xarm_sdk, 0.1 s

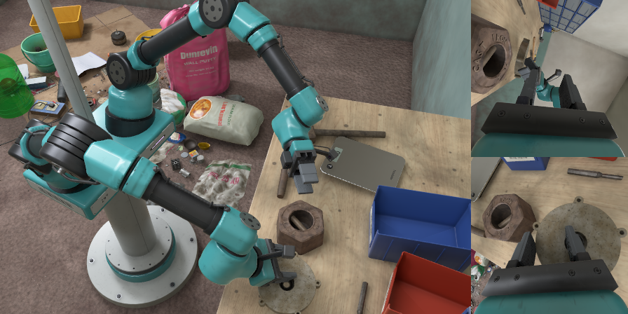R 802 -185 87, 50 59 -63, 67 -73 -15, 53. L 771 -3 170, 62 -77 -12, 17 -2 98, 39. Camera 966 -640 1016, -35 56 -75, 86 50 -3
right.set_servo_cartesian([801.8, -185.0, 86.6, -166.4, -49.4, 31.9])
right.set_gripper_position(476)
left.set_servo_cartesian([771.5, -2.9, 169.6, 97.2, 7.1, 39.7])
left.set_gripper_position(354)

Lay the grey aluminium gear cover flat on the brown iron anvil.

right.set_servo_cartesian([799.9, -181.6, 110.4, -153.2, -51.9, 19.1])
right.set_gripper_position(387)
left.set_servo_cartesian([771.4, -3.0, 169.7, 97.2, 7.1, 39.7])
left.set_gripper_position(277)
